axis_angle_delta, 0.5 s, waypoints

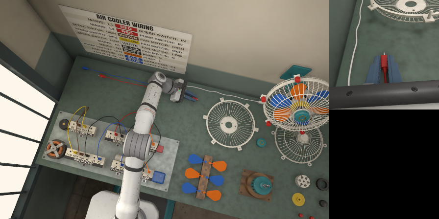R 725 -165 15, -1 -85 -53, -100 1 0, 12. Base. Camera 294 -116 1255, 26 6 -96, 24 -97 0

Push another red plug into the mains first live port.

position: 0.1 0.0 2.9; rotation: 0.21 -0.92 -0.32 1.6; gripper: 0.0
base: 0.0 0.0 0.0
